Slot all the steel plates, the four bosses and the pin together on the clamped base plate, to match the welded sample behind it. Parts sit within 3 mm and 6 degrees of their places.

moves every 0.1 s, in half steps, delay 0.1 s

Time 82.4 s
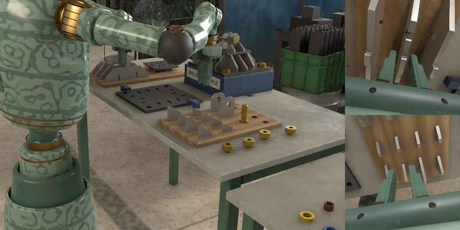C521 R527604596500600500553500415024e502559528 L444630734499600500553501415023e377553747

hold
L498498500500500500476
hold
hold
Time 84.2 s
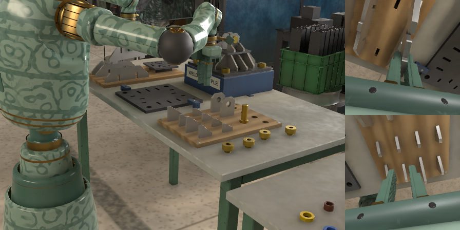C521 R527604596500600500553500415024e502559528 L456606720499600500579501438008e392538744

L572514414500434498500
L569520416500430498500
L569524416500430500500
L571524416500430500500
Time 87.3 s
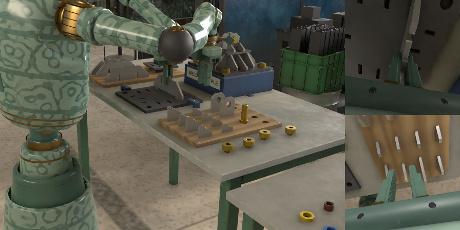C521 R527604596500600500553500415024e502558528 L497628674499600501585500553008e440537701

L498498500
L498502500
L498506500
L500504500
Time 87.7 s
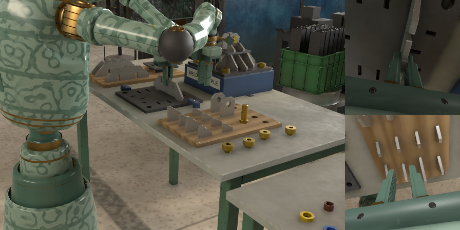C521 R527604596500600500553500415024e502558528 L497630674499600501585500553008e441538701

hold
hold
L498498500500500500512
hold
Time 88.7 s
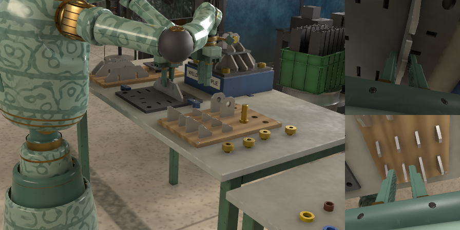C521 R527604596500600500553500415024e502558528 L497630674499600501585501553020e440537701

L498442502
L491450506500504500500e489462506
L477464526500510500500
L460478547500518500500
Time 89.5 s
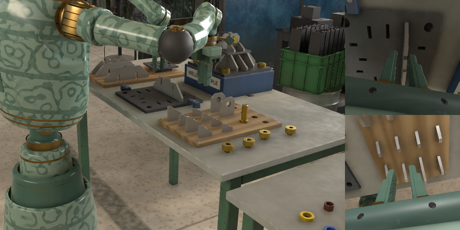C521 R527604596500600500553500415024e502558528 L483617691500600500596500529023e424526721

L420494597500560500500
L420496597500564500500
L420496597502566502500
L422496597502566502500e395534557
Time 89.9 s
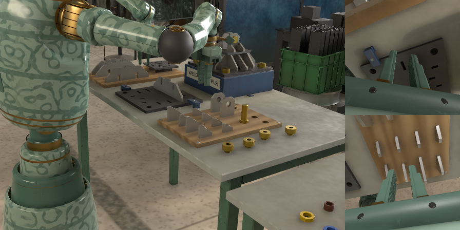C521 R527604596500600500553500415024e502558528 L466616711500600500599500485023e403529737

L422494597500564502500e392540550
L420496598500562502500
L420496598502560500500
L422494597502556500500
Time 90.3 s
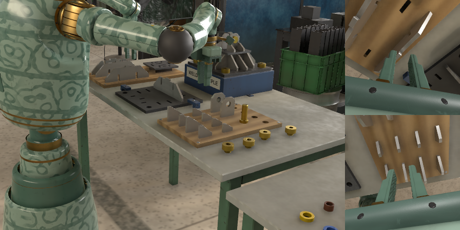C521 R527604596500600500553500415024e502558528 L450615731500600499582500443023e380537746

L425494593502548502500
L428498588502542502500
L442504570502530502500
L460510549502518502500
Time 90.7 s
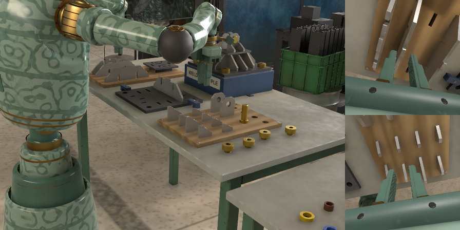C521 R527604596500600500553500415024e502558528 L434614750500600499558500419023e364542747

L478520528502510500500
L491528513
L497522504
hold
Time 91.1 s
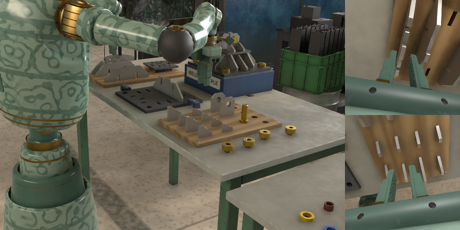C521 R527604596500600500553500415024e502558528 L430619755499600500553500415023e362544747

hold
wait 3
L500500498
hold
hold
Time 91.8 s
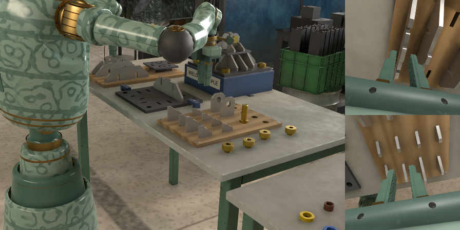C521 R527604596500600500553500415024e502558528 L430619755499600500553501415023e362545747

hold
L500520498
L498542498
L498552498
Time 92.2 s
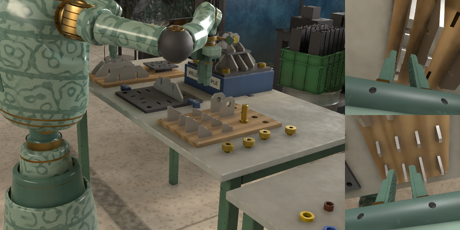C521 R527604596500600500553500415024e502558528 L431624755499600500553501415023e363546747

L498546500498500502500e516508501
L498528500
hold
hold
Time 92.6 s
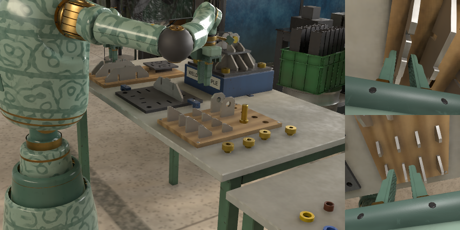C521 R527604596500600500553500415024e502558528 L430630755498600499553500415023e365547747

L500498500502500498477
hold
L498498498500500500500
hold
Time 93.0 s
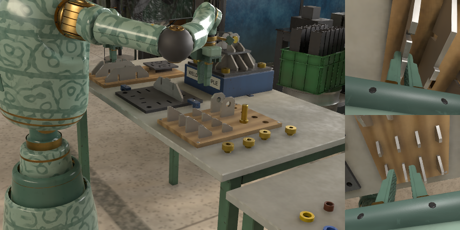C521 R527604596500600500553500415024e502558528 L430630755499600500553501415008e365547747

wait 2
L498478498
L498458498
L500430498
L503412494
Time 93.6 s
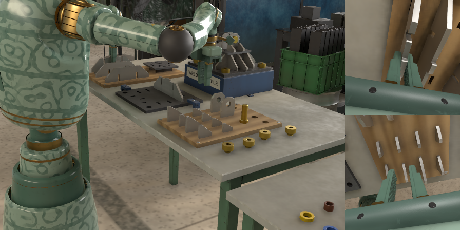C521 R527604596500600500553500415024e502558528 L430623755498600499553500415008e363545747

L509410485500508498500
L514420472500514498500
L523436454500522500500
L533448437500526500500
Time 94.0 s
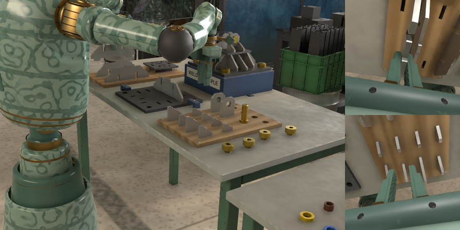C521 R527604596500600500553500415024e502558528 L433608749499600499545500411008e363540747

Re500500498 L540464422500532500500e541472498
L543480413500538498500e551476498
L547496403500544500500e566484497
L550506398500550500500e576488495
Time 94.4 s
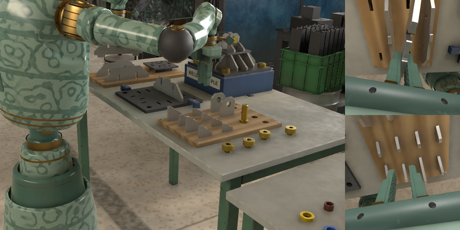C521 R527604596500600500553500415024e502558528 L442604732499600500519500402008e374536746

L554514392500556500500e586494488
L554514392500558498500e591498483
L552518392498560500500
L554518392498560500500
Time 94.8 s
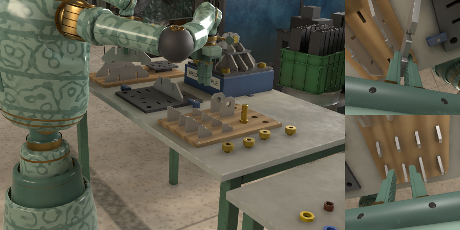C521 R527604596500600500553500415024e502558528 L454608709499600500477500403008e393536743

L556516393498560498500
L554516392498558498500
L554516392500554500500
L554518392500552500500
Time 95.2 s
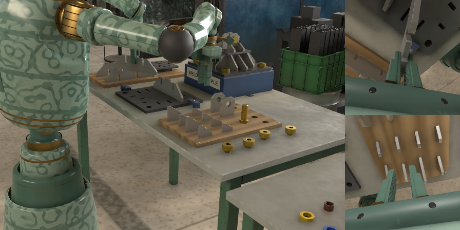C521 R527604596500600500553500415024e502558528 L465613687499600500439499420008e414539733

L554518392498548498500
L550518398498540498500
L540524418498530498500
L530532439500522498500
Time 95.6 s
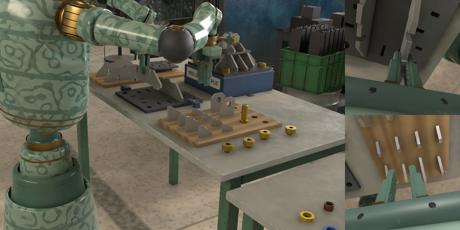C521 R527604596500600500553500415024e502558528 L475619667499600500419499442008e430545719

L519536467500512500500
L509534487500506500500
L502520498
hold
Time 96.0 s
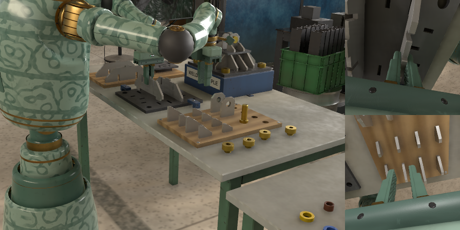C521 R527604596500600500553500415024e502558528 L478626662499600500415499447008e434551715

hold
hold
L500502500
L500508498500498500500
L498506498
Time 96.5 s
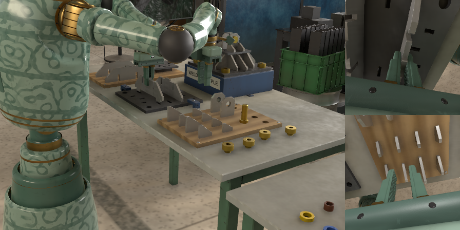C521 R527604596500600500553500415024e502558528 L478627662499600500415499447008e434552715

L496500497
L498498500
L500498500500500500500
hold
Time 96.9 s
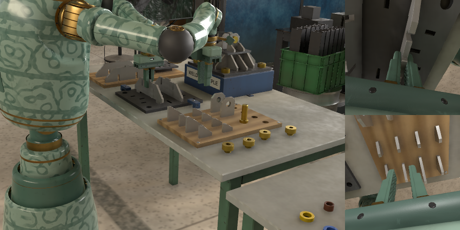C521 R527604596500600500553500415024e502558528 L478629662499600500415499447008e434553715

L498498500
L498504500
L498508500
hold
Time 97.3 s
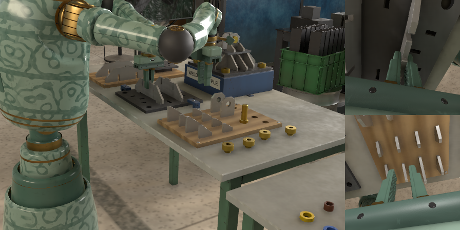C521 R527604596500600500553500415024e502558528 L478630662499600500415499447008e434554714

hold
hold
hold
L500500500500500500512
hold
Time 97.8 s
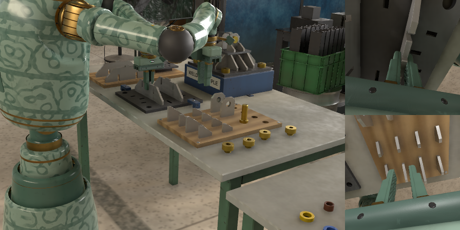C521 R527604596500600500553500415024e502558528 L478631662499600500415499447015e434554714

L498498500
hold
L498500500
hold
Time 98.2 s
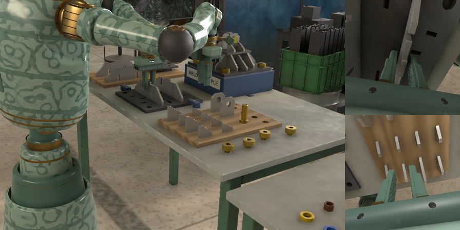C521 R527604596500600500553500415024e502558528 L478630662499600500415499447020e434554714

hold
hold
hold
hold
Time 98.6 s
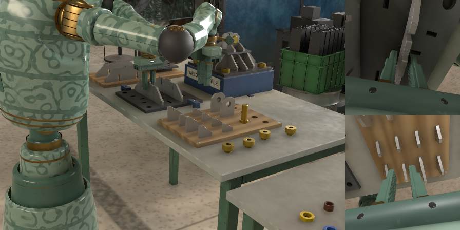C521 R527604596500600500553500415024e502558528 L478631662499600500415499447020e434554714

hold
hold
hold
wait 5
L498476500
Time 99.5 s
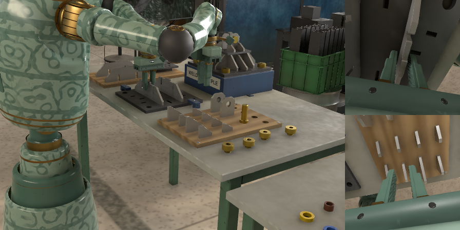C521 R527604596500600500553500415024e502558528 L478631662499600500415499447020e434554714

L498454500
L498444502500498500500
L497446507500494500500
L486454528500484500500
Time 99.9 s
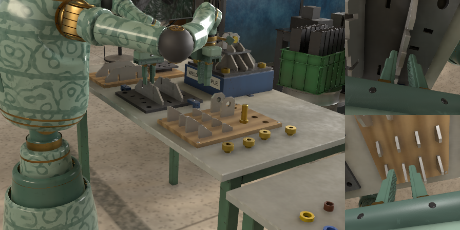C521 R527604596500600500553500415024e502558528 L478622662499600500416500446020e433547716

L476464552500472500500
L465470577500456500500
L458470588500442500503
L458472590500434502500
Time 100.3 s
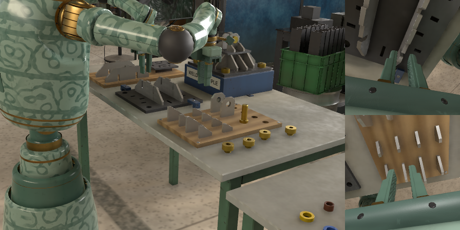C521 R527604596500600500553500415024e502558528 L472614674500600500432500427022e423540726

L459474586502430502500
L462474582502430502500
L464476581500432500500
L464476581500432500500
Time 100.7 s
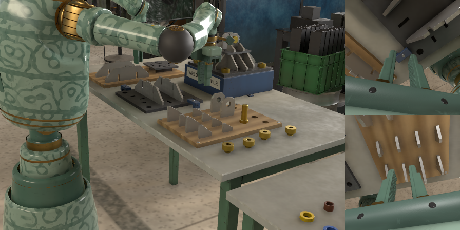C521 R527604596500600500553500415024e502558528 L464609692499600500476500403023e408533736

L462478580500432502500
L462484582502434502500
L461492584502438502500
L465508577500448500500
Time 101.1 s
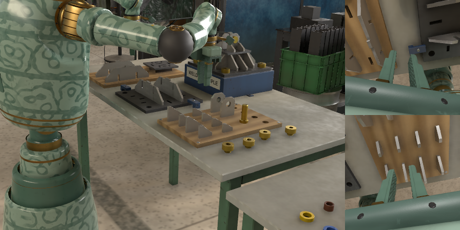C521 R527604596500600500553500415024e502558528 L456605709499600500524500403023e393530741

L471524564500460500500
L479544545502470500500
L486556528502478500500
L493556515
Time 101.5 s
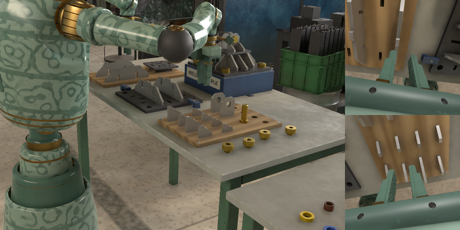C521 R527604596500600500553500415024e502558528 L451612721499600500550500414023e386535744

L497544506
L500524500500500500500
hold
L500500500
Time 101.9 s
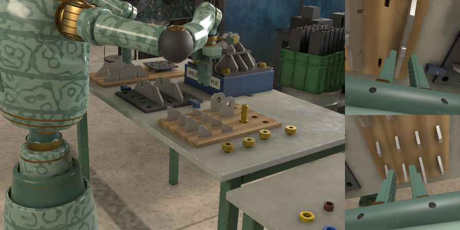C521 R527604596500600500553500415024e502558528 L450619723498600500553501415023e387538745

hold
L500504500
L502520500
L504538501500500498500
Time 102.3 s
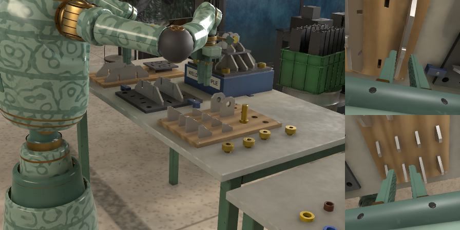C521 R527604596500600500553500415024e502558528 L450621723499600500553501415023e388539745

L502548502
L500546502
L498528500
hold
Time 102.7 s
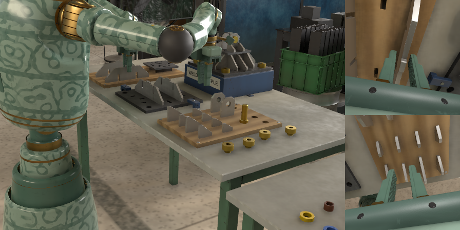C521 R527604596500600500553500415024e502558528 L451630723499600500553500415023e390544745

hold
L500498500500500500477
hold
L500500500
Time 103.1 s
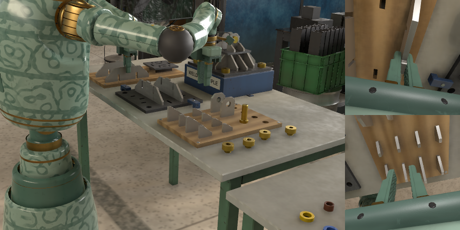C521 R527604596500600500553500415024e502558528 L450630723499600500553500415007e390544745

hold
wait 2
L500480500
L501458496
L512442482
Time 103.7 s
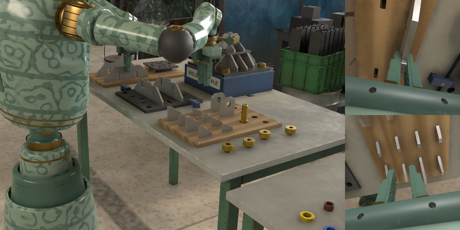C521 R527604596500600500553500415024e502558528 L451627723499600500553500415008e389542745

L524438462e529460485
L541450435e556462476
L558462411e580468465
L565472397e592476455
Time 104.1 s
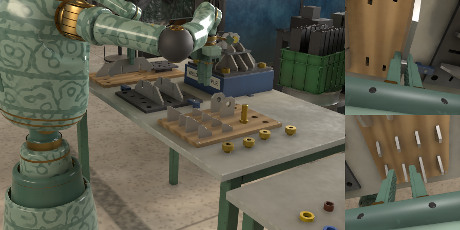C521 R527604596500600500553500415024e502558528 L459617711499600500553501415008e400535740

L568472393e599478442
L568472391
L568472393
L568472393
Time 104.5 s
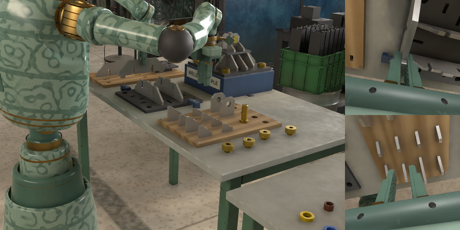C521 R527604596500600500553500415024e502558528 L474613689499600500553501415008e419531727

L568472393
L567472395
L564476400
L553490419
